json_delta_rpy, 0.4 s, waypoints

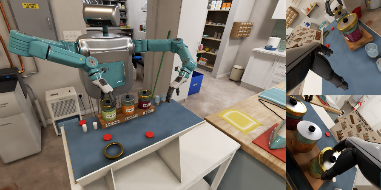R 405 -129 1041, 2 1 -100, 94 34 2, 81, tips 13 -2 125, 21 94 126, 4 94 125. L 501 261 1025, 0 -1 -100, -27 96 -1, 96, tips 15 13 123, 21 -106 124, 4 -107 125. Base. Camera 1086 -331 1480, -74 46 -49, 51 86 4

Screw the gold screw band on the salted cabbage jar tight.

{"right": {"position": {"x": 1.0, "y": -0.9, "z": -10.3}, "rotation": {"roll": -0.3, "pitch": 1.2, "yaw": -38.6}, "grip": 0.69, "thumb": {"thumb_x": 2.7, "thumb_y": 42.9, "thumb_z": -1.9}, "index": {"index_x": -1.2, "index_y": -28.5, "index_z": -0.9}, "middle": {"middle_x": 0.8, "middle_y": -13.5, "middle_z": -0.7}}, "left": {"position": {"x": 1.5, "y": 0.4, "z": -0.6}, "rotation": {"roll": 0.0, "pitch": 0.1, "yaw": 0.0}, "thumb": {"thumb_x": -0.1, "thumb_y": 0.0, "thumb_z": 0.4}, "index": {"index_x": -0.1, "index_y": -0.3, "index_z": -0.1}, "middle": {"middle_x": 0.8, "middle_y": -0.6, "middle_z": -0.1}}}
